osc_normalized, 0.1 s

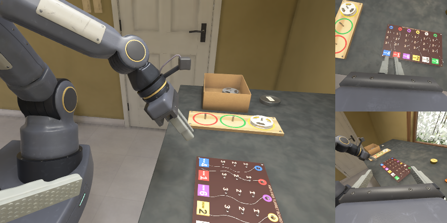R 365 -192 247, 57 76 -30, 77 -62 -13, 110. L 430 150 120, 58 1 -81, 2 -100 0, 14. Camera 423 -282 407, -9 88 -47, 100 10 0

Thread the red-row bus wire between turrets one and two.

[0.000, 0.000, 0.000, 0.000, 0.000, 0.000, -1.00, 0.000, 0.000, 0.000, 0.000, 0.000, 0.000, 0.75]
